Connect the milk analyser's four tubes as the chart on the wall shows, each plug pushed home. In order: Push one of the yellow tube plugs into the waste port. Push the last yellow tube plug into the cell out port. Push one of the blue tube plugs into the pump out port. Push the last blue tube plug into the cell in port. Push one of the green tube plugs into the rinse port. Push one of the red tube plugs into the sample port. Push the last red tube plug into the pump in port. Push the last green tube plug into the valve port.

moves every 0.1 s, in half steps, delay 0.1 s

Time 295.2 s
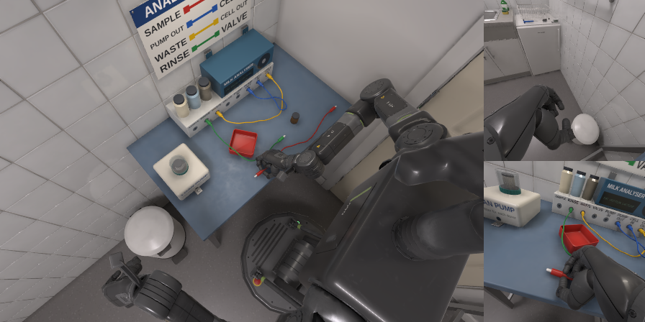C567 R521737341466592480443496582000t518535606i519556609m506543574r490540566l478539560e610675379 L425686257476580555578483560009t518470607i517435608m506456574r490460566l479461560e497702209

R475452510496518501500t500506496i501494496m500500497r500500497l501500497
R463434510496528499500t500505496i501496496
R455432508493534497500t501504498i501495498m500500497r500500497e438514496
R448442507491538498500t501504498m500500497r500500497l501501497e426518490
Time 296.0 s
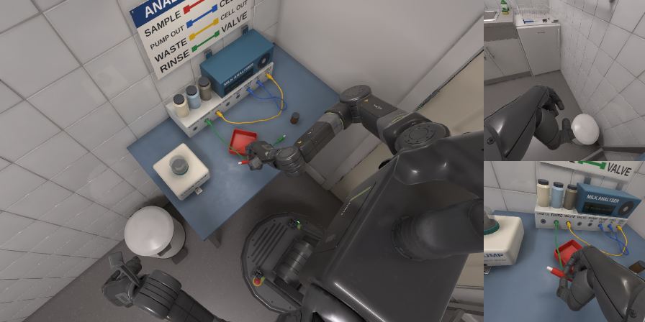C567 R506720344460591486476504597000t518535606i519553607m506543568r490540561l479540554e591680376 L425686257476580555578483560009t518470607i517435608m506456574r490460566l479461560e497702209

R446492508492538502500e433520464
R447496512492538502500i501496498m500501498r500501498l500501499
R451496517492540502500
R453498521492540502500
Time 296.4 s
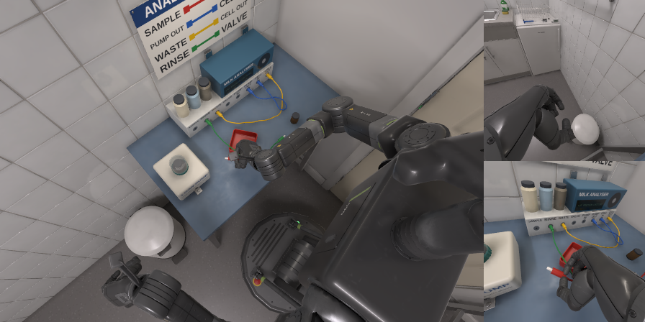C567 R495719345457590492502509600000t518535606i519553607m507544565r490540558l479540552e578684369 L425687257476580555578483560009t518470607i517435608m506456574r490460566l479461560e496702209

R455500527495540503500m500501498r499501499l500501499
R458502530495538503500
R458504534493538504500e455496473
R459504538493538504500r500502499e454492476
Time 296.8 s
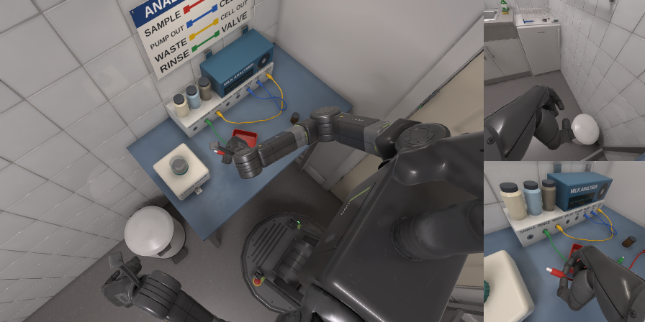C567 R486719350455589500528514595000t517536606i520553608m506545563r490541557l478541551e568686362 L425687257476580555578483560009t518470607i517435608m506456574r490460566l479461560e496702209

R460506540493540504500e454492476
R462510539493540504500
R460514540492538502500
R460520540492538502500
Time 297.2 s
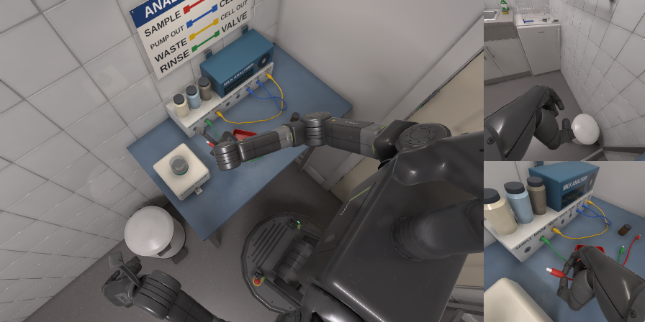C567 R477721358454588508552520583000t517536606i520553608m506545562r490543556l478542551e559685357 L425687257476580555578483560009t518470607i517435608m506456574r490460566l479461560e496702209

R462528539494536499500
R465530536494534499500t501506497i500494497
R476528528493524497500t501507497
R486522520496516499500t501508496i501493496
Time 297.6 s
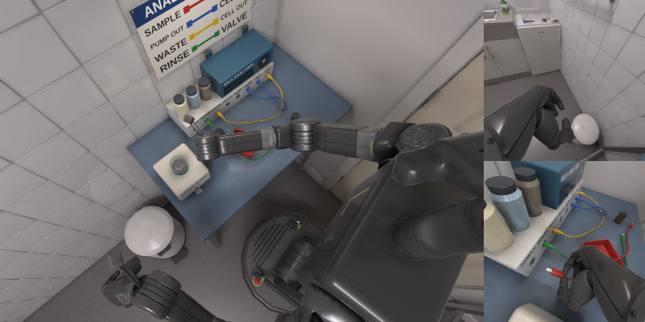C567 R469726366457589514570523567000t517536606i519553607m506545562r490543556l478542551e549682350 L425687257476580555578483560009t518470607i517435608m506456574r490460566l479461560e496702209

R496512511498508498500t501509496i501492496
Rt501506497i501495497
R502498502t501505498i501496498
hold
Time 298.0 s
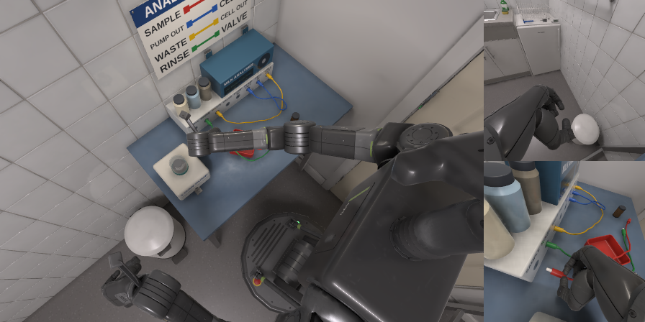C567 R467729368459590515576524561000t517536606i519553608m507545562r490543556l478542551e545680348 L425687257476580555578483560009t518470607i517435608m506456574r490460566l479461560e496702209

hold
R502498500i501495498
hold
R504498499
